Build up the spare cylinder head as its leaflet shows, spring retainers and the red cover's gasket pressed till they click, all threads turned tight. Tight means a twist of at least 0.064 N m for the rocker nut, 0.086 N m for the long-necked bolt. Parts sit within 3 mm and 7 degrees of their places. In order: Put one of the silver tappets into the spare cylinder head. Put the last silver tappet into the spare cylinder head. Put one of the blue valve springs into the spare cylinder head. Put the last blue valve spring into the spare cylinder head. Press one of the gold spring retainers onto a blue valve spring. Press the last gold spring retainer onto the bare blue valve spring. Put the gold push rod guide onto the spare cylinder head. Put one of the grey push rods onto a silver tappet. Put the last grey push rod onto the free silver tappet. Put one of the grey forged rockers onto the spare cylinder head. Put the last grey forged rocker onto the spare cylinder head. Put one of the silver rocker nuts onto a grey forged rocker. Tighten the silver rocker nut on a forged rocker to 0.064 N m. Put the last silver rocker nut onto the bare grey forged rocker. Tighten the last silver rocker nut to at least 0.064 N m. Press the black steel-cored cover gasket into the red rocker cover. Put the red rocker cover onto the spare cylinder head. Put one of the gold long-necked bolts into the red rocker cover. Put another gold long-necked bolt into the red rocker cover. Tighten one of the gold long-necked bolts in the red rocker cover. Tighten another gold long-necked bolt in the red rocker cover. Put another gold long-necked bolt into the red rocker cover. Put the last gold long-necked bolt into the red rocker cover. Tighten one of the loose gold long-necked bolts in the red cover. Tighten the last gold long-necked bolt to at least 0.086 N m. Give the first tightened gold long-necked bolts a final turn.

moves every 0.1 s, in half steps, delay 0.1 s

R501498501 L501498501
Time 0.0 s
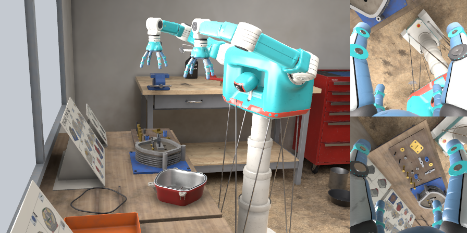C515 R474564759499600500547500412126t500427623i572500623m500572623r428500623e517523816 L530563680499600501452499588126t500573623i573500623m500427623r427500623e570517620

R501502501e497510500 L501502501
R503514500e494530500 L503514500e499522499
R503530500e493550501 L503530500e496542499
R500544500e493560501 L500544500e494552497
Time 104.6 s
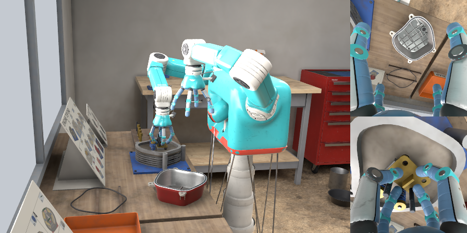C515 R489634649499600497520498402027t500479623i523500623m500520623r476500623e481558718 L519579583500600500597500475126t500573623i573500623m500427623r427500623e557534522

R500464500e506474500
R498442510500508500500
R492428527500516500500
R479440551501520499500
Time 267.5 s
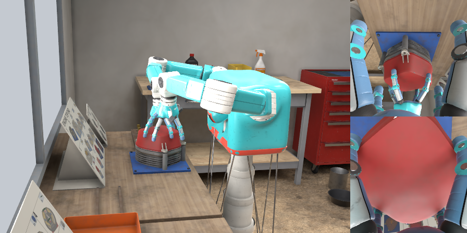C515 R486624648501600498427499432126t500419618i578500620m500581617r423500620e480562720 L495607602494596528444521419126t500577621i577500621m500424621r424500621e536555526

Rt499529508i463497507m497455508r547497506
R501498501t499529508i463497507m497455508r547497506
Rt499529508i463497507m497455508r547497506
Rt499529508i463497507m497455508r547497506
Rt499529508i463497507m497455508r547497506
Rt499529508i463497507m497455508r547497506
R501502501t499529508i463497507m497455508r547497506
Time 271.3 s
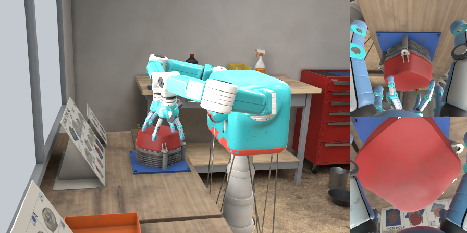C515 R486618648500600500427500432126t500411613i588500613m500589613r412500613e481558719 L495607602494596528445520419126t500576621i576500621m500424621r424500621e537555525

R496474513t500511508i489500508m500488508r512500508 L522502434487492498500t500489502i489500502
R491476525501504501500t500511507i489500507m500488507r512500507 L525502420485490496500i487500500m500513500r513500500
R487486541501504501500t500510504i489500504m500488504r512500504 L527504413483488494500t500492500i488500500m500512500r512500500
R482494548500504500500t500510502i487500502m500488502r512500502 L527504410482488495500t500493500i489500500m500512500r512500500
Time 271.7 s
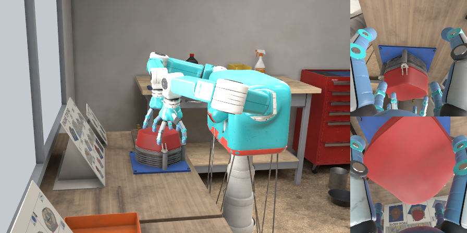C515 R485613652500600500425500434126t500425622i575500622m500575622r425500622e482556725 L499608586495598518451513414112t500564623i560500623m500439623r439500623e548554518

R482498551499504499500i488500501m500488501r512500501 L527504413482488495500t500493500i488500500m500512500r512500500
R482498551500504500500t500504500i488500500m500488500r511500500 L525502414482488493500t500494500i488500500m500512500r512500500
R481498552500504500500t500503500i489500500m500488500r511500500 L522502425485490493500t500493500i488500500m500512500r512500500
R479500551500504500500t500509500i489500500m500489500r511500500 L518502441487492496500t500492500i488500500m500512500r512500500
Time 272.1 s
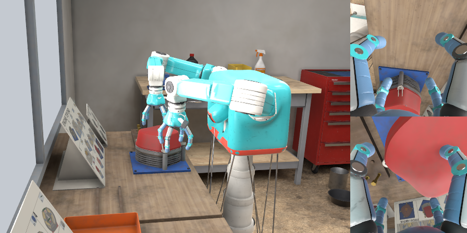C515 R480613663500600500423500436112t500434623i560500623m500559623r441500624e483557737 L505609566499600504460503409088t500555623i546500623m500454623r454500623e559553514

R479500551500504500500t500510500i489500500m500488500r511500500e512496547 L510500468t500491500i488500500m500512500r512500500
R482502551500504500500t500510500i489500500m500488500r511500500 L504498490t500490500i488500500m500512500r512500500
R482504551500504500500t500509500i489500500m500488500r511500500 Lt500491500i488500500m500512500r512500500
R479508551500504500500t500509500i488500500m500488500r512500500 Lt500488500i487500500m500512500r512500500
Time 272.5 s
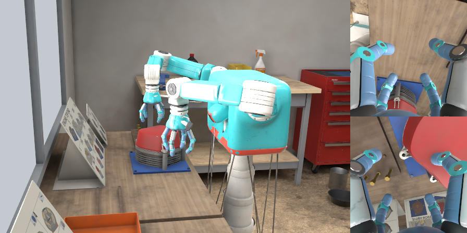C515 R476614674500600499421500438086t500445624i546500623m500545623r454500624e486557747 L506610560500600500462500407063t500543623i533500623m500467623r467500623e562553513

R479508551501504501500t500509500i488500500m500488500r512500500 Lt500488500i488500500m500512500r512500500
R481510549501504501500t500509500i488500500m500488500r512500500 Lt500488500i494500500m500506500r506500500
R482510548500504500500t500509500i487500500m500488500r513500500 Lt500487500i496500500m500505500r505500500
R484512549500504500500t500512500i487500500m500487500r513500500 Lt500492499i498500499m500502499r502500499
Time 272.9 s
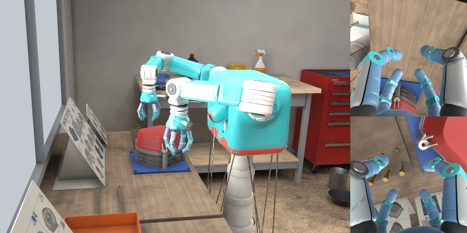C515 R471616685500600500419500441061t500457624i533500624m500532623r467500624e489559756 L506610560500600500462500407037t500529623i521500624m500479623r479500623e562553513

R481512549500504500500t500512500i488500500m500492500r512500500 Lt500492497i485500494m500515494r515500494
R481514549500504500500t500513499i494500499m500494499r507500499 Lt500497500i499500500m500501500r501500500
R481512549500504500500t500513499i496500499m500496499r504500499 Lt500493498i491500496m500509496r509500496
R481512549500504500500t500505499i494500498m500495498r506500498 Lt500485493i482500489m500518489r518500489
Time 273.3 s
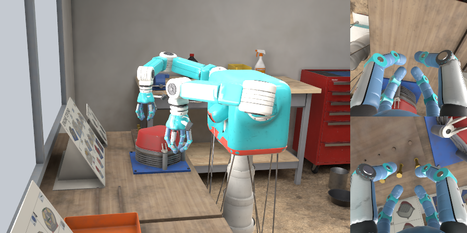C515 R467620696500600500418500443036t500472623i521500623m500522623r479500623e494560764 L506610560500600500462500407021t500520622i514500621m500486621r486500621e562553513

R481512549500504500500t500511495i480500491m500480491r520500491 Lt500500501i501500500m500499500r499500500
R482514548500504500500t500504500i500500501m500499500r500500501 Li511500505m500489505r489500505
R481514549500504500500t500502501i505500502m500504502r495500502e518496522
R481512549501504501500t500499503e519496523
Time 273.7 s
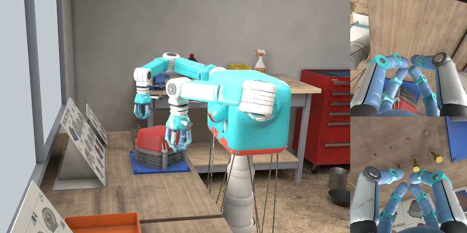C515 R462623707500600500416500446018t500481621i512500621m500512620r488500621e498561770 L506610560500600500462500407019t500518622i514500621m500485621r486500621e562553513

R482510548501504501500t500500501
R482512548500504500500m500502501
R481512546500504500500
R484512541500504500500
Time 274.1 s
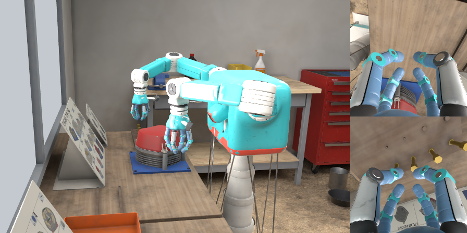C515 R458626718500600500414500448025t500480623i519500623m500519623r481500623e502562775 L506610560500600500462500408025t500519623i519500623m500481623r481500623e562553513

R490512532
R493512524500502500500
R496506513
hold
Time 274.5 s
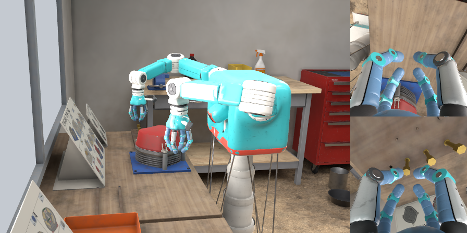C515 R455629724500600500413500450025t500480623i519500623m500519623r481500623e503563777 L506609560500600500462500407025t500519623i519500623m500481623r481500623e562553513

hold
hold
hold
R501496499
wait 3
R503518500500506500500
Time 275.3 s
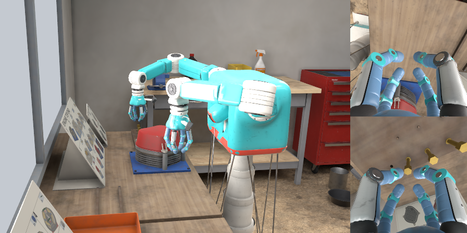C515 R455629724500600500413500450025t500480623i519500623m500519623r481500623e503563777 L506610560500600500462500407025t500519623i519500623m500481623r481500623e562553513

R501536501500512500500
R503538503
R501528501
R503516500
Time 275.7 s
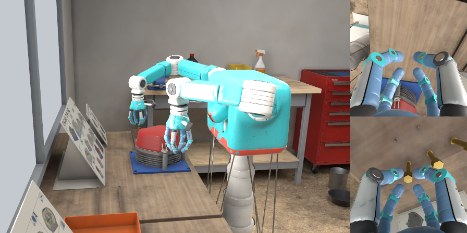C515 R455637725500600500411500455025t500480623i519500623m500519623r481500623e502566776 L506610560500600500462500407025t500519623i519500623m500481623r481500623e562553513

hold
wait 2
Rt500505500i496500500m500495500r505500500
hold
Rt500505500i495500500m500495500r505500500
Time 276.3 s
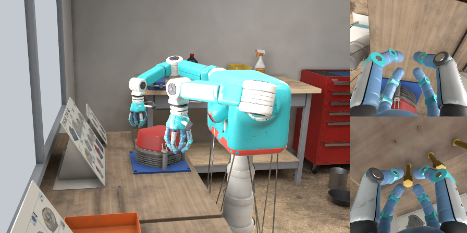C515 R455638725500600500411500455021t500483623i518500623m500517623r483500623e502567776 L506610560500600500462500407025t500519623i519500623m500481623r481500623e562553513

Rt500505500i495500500m500495500r505500500
Rt500505500i495500500m500495500r505500500
Rt500505500i495500500m500495500r505500500
Rt500499500i497500500m500499500r501500500
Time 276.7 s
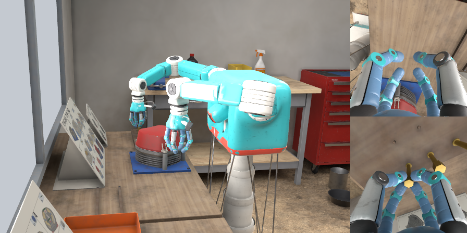C515 R455638725500600500411500455011t500488624i513500623m500513624r488500624e502567776 L506610560500600500462500407025t500519623i519500623m500481623r481500623e562553513

Rt500506496i491500495m500490494r510500494
Rt500513492i482500489m500481488r519500488
Rt500518489i477500483m500475483r524500483
R500486500t500516490i477500484m500477484r523500484 L501498499500498500500
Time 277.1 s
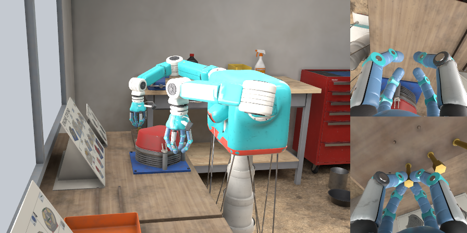C515 R455638725500600500411500455008t500489623i511500623m500511623r489500623e502567776 L506610560500600500462500407025t500519623i519500623m500481623r481500623e562553513

R500464500i478500485
R501442499m500477485r523500485 L503498500500498500500
R506426494
R510418479e502464493
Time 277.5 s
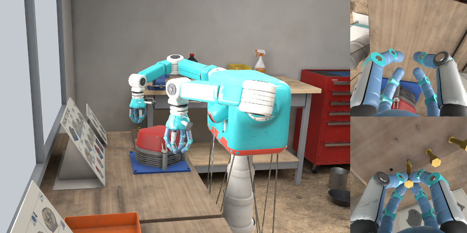C515 R455629724500600500411500455008t500489622i511500622m500511623r490500623e503563777 L506610560500600500463500407025t500519623i519500623m500481623r481500623e562553513

R519420454 L500496500
R529432430
R535448416
R537460409
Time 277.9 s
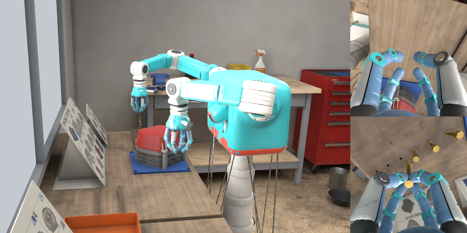C515 R460614712500600500411500455008t500489622i511500622m500511623r490500623e500557771 L506609560500600500463500407025t500519623i519500623m500481623r481500623e561553513

R538464404500502500500
R538462404e463480436
R538464404e466474430
R538464404
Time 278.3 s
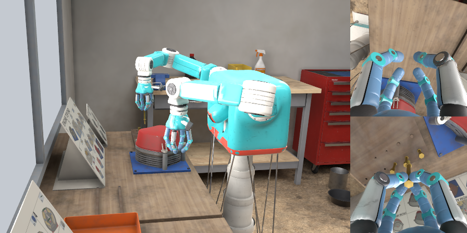C515 R468606691500600500410500456008t500489622i511500622m500511623r490500623e491552757 L506609560500600500463500407025t500519623i519500623m500481623r481500623e561553513

R537464406500500500500
R537466406
R540468406
R540470403
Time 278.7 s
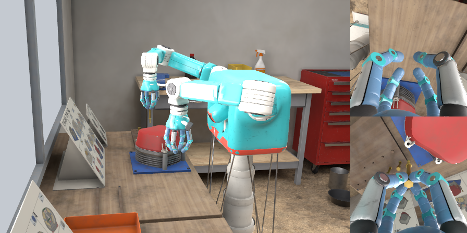C515 R476599670500600500410500456008t500489622i511500622m500511623r490500623e486548739 L506610560500600500463500407025t500519623i519500623m500481623r481500623e561553513

R540476403
R541484402e500480402
R540490400500500503500
R540496400
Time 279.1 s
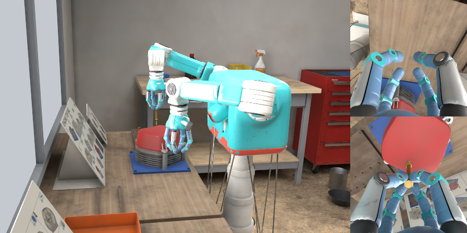C515 R484595648500600500410500456008t500489622i511500622m500511623r490500623e485544717 L506610560500600500463500407025t500519623i519500623m500481623r481500623e561553513

R541502402
R537520411
R529550430
R519564456
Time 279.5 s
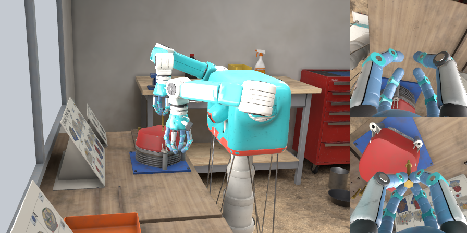C515 R492598628500600500410500456008t500489622i511500622m500511623r490500623e488547698 L506609560500600500463500407025t500519623i519500623m500481623r481500623e561553513

R509560483 L501498501
R503540497
R503516500
R503502500
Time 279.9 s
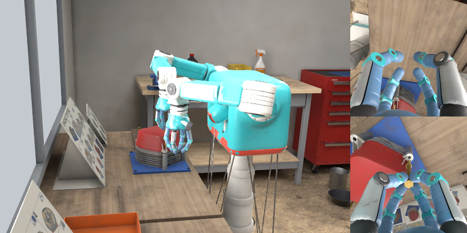C515 R494610624499600500410500456008t500489622i511500622m500511623r490500623e487552695 L506610560500600500463500407025t500519623i519500623m500481623r481500623e561553513

hold
hold
R501500501
R501504501497502500500e500494503
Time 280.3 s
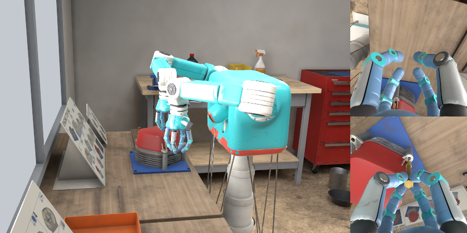C515 R494610623499600500410500456008t500489622i511500622m500511623r490500623e487553695 L506610560500600500463500407025t500519623i519500623m500481623r481500623e561553513

R500506500e499498504
R500506500
R503508500
R503508500499498501500
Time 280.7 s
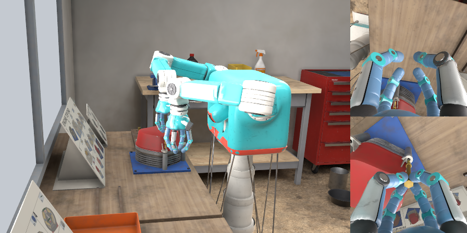C515 R494613623500600499410499456008t500489622i511500622m500511623r490500623e487553695 L506610560500600500463500407025t500519623i519500623m500481623r481500623e561553513

R500508500
R501508501
R503508500
R503508500
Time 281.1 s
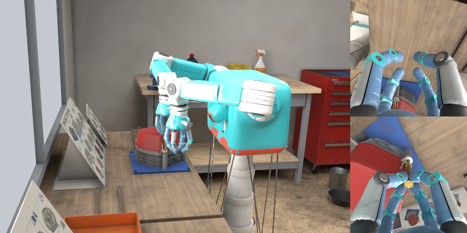C515 R494615623499600498410498456008t500489622i511500622m500511623r490500623e486554695 L506610560500600500463500407025t500519623i519500623m500481623r481500623e561553513

R501508501
R501508501
R500506500
R500506500
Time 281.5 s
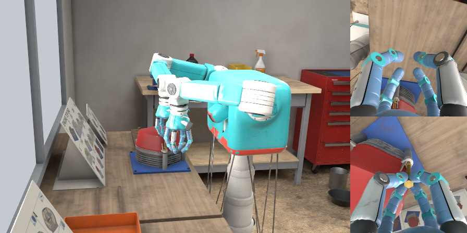C515 R493617623499600498410498456008t500489622i511500622m500511623r490500623e486556695 L506610560500600500463500407025t500519623i519500623m500481623r481500623e561553513

R501508501
R501508501
R503508500
R501508499
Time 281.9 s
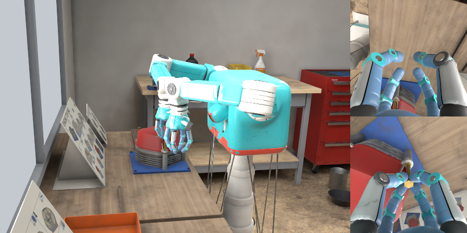C515 R494619624499600498410498456008t500489622i511500622m500511623r489500623e486557695 L506609560500600500463500407025t500519623i519500623m500481623r481500623e561553513

R500496500
hold
hold
hold
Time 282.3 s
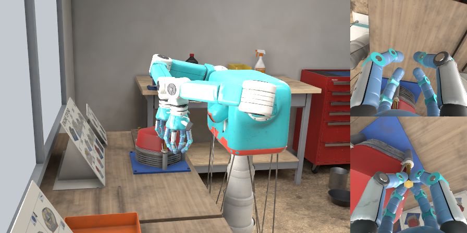C515 R494619624499600498410498456008t500489622i511500622m500511623r489500623e486557695 L506610560500600500463500407025t500519623i519500623m500481623r481500623e561553513

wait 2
Rt500510495i486499492m499486492r515499492
Rt500502499i497500499m500497499r503500499
Rt500499500i501500500m500501500r499500500
Rt500498500i502500500m500502500r498500500
Rt500497499i503500499m500503499r497500499
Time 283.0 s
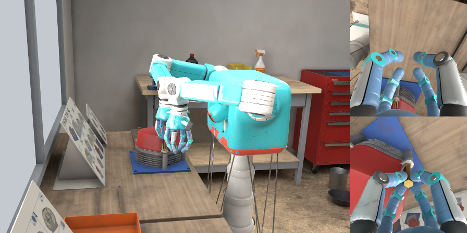C515 R494619624499600498410498456012t500487623i513500623m500513623r487500623e486557695 L506610560500600500463500407025t500519623i519500623m500481623r481500623e561553513

Rt500495499i505500499m500506499r494500499
Rt500495500i505500500m500505500r495500500
Rm500504501
R503492500i502500501r498500501 L500498508
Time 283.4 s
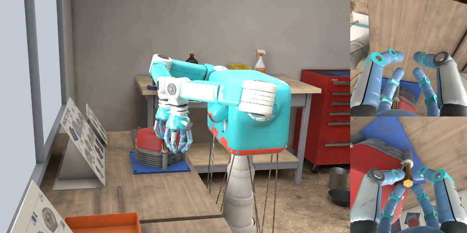C515 R493619624499600498410498456022t500482623i518500622m500517623r483500622e486557695 L506610560500600500463500407025t500519623i519500623m500481623r481500623e561553513

R501478499r497500501 L495498527
R497468506500496500500r498500500 L492498544
R490470524500486500500r499500500 L491498551
R481478544500478500500 L491496554
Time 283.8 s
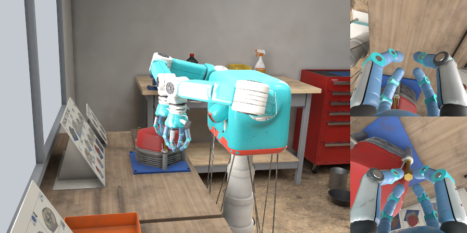C515 R492614626499600498413498451023t500481623i519500623m500518623r481500623e485554698 L505610568500600500463500407025t500519623i519500623m500481623r481500623e554553515

R474488559499474499500 L491496554
R469496566500472497500 L491498554
R468498567501472499500 L491498554
R469498569500472500500 L491498554
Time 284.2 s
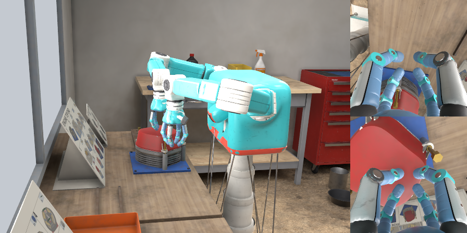C515 R486613639500600498424499435023t500481623i519500623m500518623r481500623e482555712 L502610580500600500463500407025t500519623i519500623m500481623r481500623e544553521

R469498569500472500500e495502569 L492498552
R469498569500474500500e499500565 L491498554
R469500566501474499500e502502565 L491498554
R469502566501472499500 L492498552
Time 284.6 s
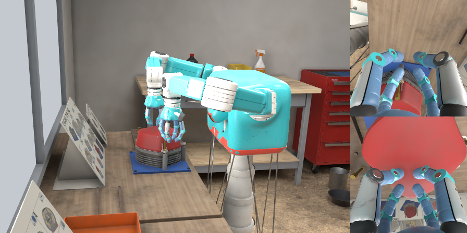C515 R479613655501600498440499420023t500481623i519500623m500518623r481500623e482556727 L500610592500600500463500407025t500519623i519500623m500481623r481500623e534554528

R469506566501472501500 L492498552e461494538
R471512565501472501500 L491498554
R472518563500472500500 L491498554
R474524562500472500500 L491498554
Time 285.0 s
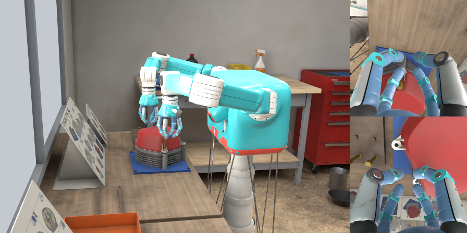C515 R472616669500600499458499409023t500481623i519500623m500518623r481500623e483559741 L498610604500600500463500407025t500519623i519500623m500481623r481500623e525553537

R474528559500472500500 L491498554
R474532559500472500500 L492498552
R474536559500474500500 L492498552
R477536553500474500500 L491498554
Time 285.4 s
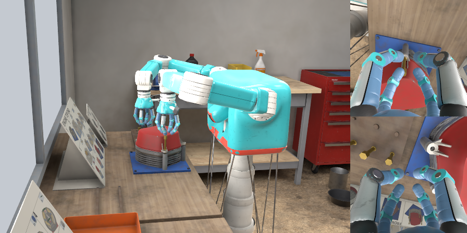C515 R465624682500600499478499402023t500481623i519500623m500518623r481500623e486564751 L495610615500600500463500407025t500519623i519500623m500481623r481500623e518553546

R482532542500478500500 L489498552
R487524529501484501500 L494498542
R494510514 L498498521
hold
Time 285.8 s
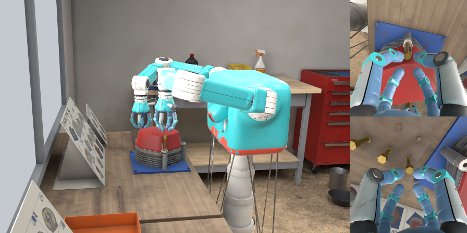C515 R462630689500600500490500400023t500481623i519500623m500518623r481500623e488567756 L494610624500600500463500407025t500519623i519500623m500481623r481500623e514553554

R501496499500500500500
hold
hold
R507518499500500506500
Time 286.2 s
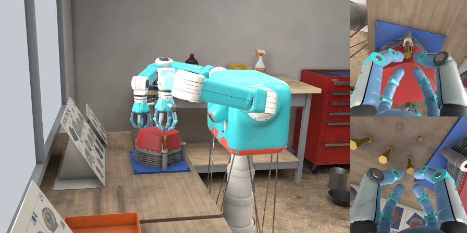C515 R462630689500600500490500400023t500481623i519500623m500518623r481500623e488567756 L494610624500600500463500407025t500519623i519500623m500481623r481500623e514553554

R510538496500500511500e499510499
R509538497498500510500
R504526499
R503514500
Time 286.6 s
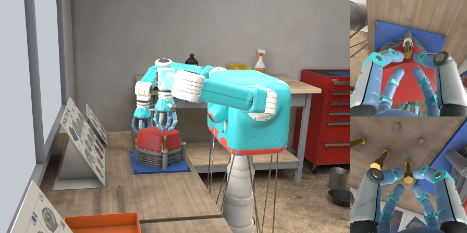C515 R463637688494600499490499400023t500481623i519500623m500518623r481500623e488569756 L494610624500600500463500407025t500519623i519500623m500481623r481500623e514553554

hold
R500498500
hold
Rt500504500i496500500m500496500r504500500
Ri495500500m500495500r505500500
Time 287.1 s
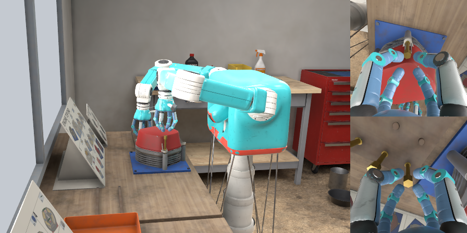C515 R463638688494600499490499400022t500482623i518500623m500518623r482500623e487570756 L494610624500600500463500407025t500519623i519500623m500481623r481500623e514553554

Rt500505500i495500500m500495500r505500500
Rt500505500i495500500m500494500r505500500
Rt500505500i495500500m500494500r505500500
Rt500505500i495500500m500494500r505500500
